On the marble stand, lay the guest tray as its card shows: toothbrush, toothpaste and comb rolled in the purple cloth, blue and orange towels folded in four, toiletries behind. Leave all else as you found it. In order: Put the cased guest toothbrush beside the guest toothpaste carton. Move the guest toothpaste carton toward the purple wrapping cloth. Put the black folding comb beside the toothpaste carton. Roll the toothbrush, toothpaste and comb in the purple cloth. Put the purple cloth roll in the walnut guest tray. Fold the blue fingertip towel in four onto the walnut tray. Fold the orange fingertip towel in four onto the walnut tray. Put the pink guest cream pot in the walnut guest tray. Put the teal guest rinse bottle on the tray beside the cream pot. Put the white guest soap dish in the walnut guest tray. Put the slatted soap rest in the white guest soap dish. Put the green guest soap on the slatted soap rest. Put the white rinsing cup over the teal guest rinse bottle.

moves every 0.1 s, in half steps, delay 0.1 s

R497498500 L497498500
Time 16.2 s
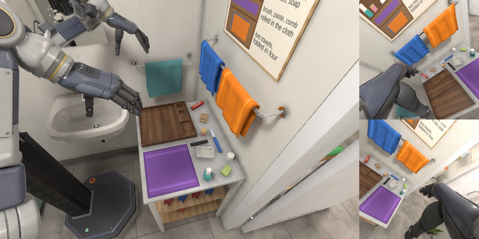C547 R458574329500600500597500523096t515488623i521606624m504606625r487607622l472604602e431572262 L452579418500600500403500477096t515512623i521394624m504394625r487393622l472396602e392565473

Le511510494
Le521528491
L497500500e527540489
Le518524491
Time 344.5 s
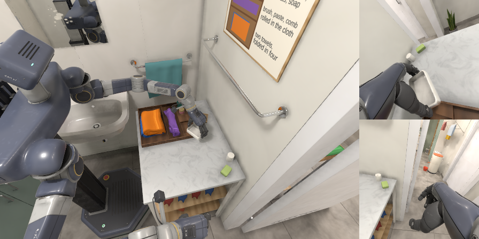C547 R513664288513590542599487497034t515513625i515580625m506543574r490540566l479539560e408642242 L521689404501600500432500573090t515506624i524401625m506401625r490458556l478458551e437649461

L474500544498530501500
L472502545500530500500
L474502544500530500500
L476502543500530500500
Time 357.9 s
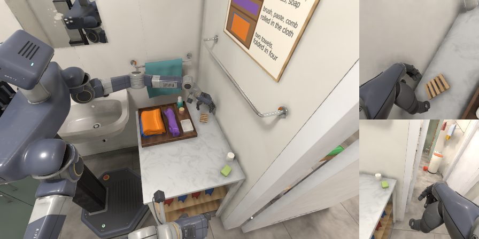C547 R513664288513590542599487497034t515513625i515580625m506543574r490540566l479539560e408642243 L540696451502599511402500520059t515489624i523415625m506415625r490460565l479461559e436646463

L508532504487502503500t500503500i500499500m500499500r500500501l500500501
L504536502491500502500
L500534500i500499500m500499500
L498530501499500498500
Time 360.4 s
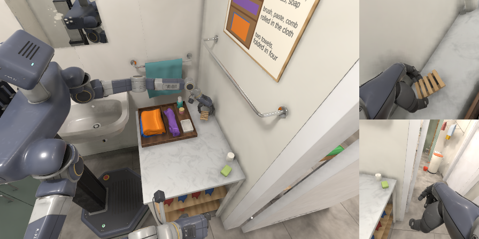C547 R513664288513590542599487497034t515513625i515580625m506543574r490540566l479539560e407642242 L540699451501600504402500521046t515483624i524423625m506422625r490458557l478459552e437648461

L480460491504494502500r500499499l500499499
L472464484508490501500
L466468474513486500500
L459470469517484499500
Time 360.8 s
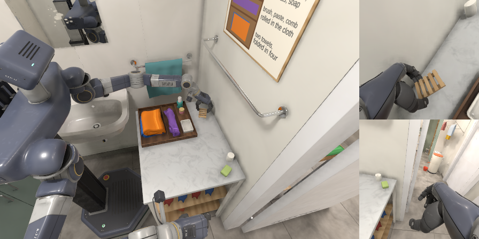C547 R513664288513590542599487497034t515513625i515580625m506543574r490540566l479539560e408642242 L535692448500599510401499514046t515483624i524423625m506422625r490458556l478458551e434644467

L455474464518482501500
L454478462520480502500
L456484461520480502500e509472495
L455490464518480501500
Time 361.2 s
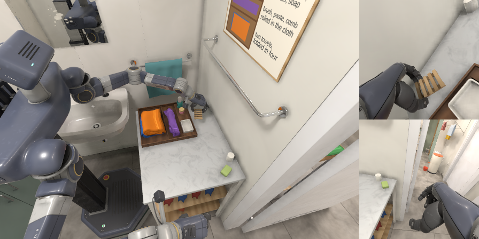C547 R513664288513590542599487497034t515513625i515580625m506543574r490540566l479539560e408642242 L526687440498597525400498499046t515483624i524423625m506422625r490458556l478458551e433639469

L456496468516482500500
L459502471514484501500
L460508473514486501500
L462514472513488500500
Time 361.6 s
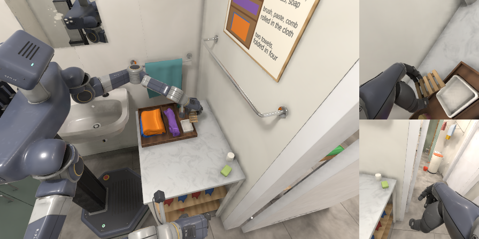C547 R513664288513590542599487497034t515513625i515580625m506543574r490540566l479539560e408642242 L517687434494593535401499486046t515483624i524423625m506422625r490458556l478458551e435637466

L463518473511488501500
L466520476511490501500e515502480
L472518484508492501500e510498487
L480514488506494501500e507504489
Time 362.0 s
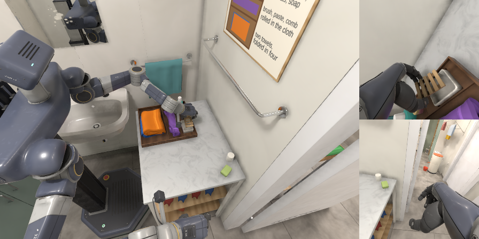C547 R513664288513590542599487497034t515513625i515580625m506543574r490540566l479539560e408642242 L510691429491590542402500479046t515483624i524423625m506422625r490458556l478458551e438638463

hold
L494502499
hold
hold
hold
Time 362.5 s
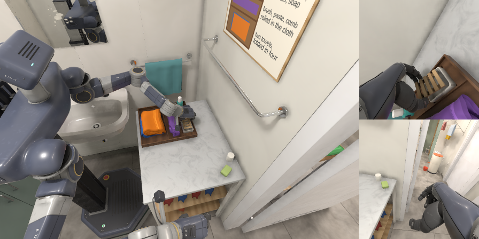C547 R513664288513590542599487497034t515513625i515580625m506543574r490540566l479539560e408642242 L509692428490590543403500478046t515483624i524423625m506422625r490458556l478458551e438638462

L498500501
L500504500
L500506500
L500506503
L500508503
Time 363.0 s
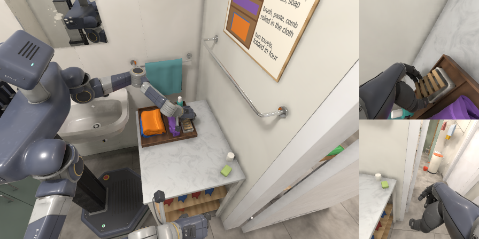C547 R513664288513590542599487497034t515513625i515580625m506543574r490540566l479539560e408642242 L509694428490590543403500478046t515483624i524423625m506422625r490458556l478458551e439639462

L498510501
L497512500
L497512500
L498510501
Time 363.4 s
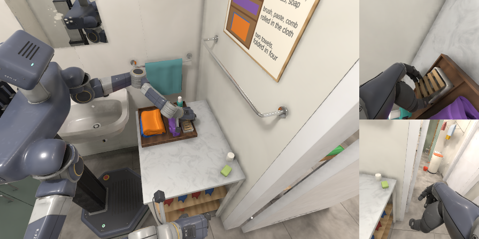C547 R513664288513590542599487497034t515513625i515580625m506543574r490540566l479539560e408642242 L509696428490590543403500478046t515483624i524423625m506422625r490458556l478458551e439641461

L497508503
L497508503
L498508501
L498506501
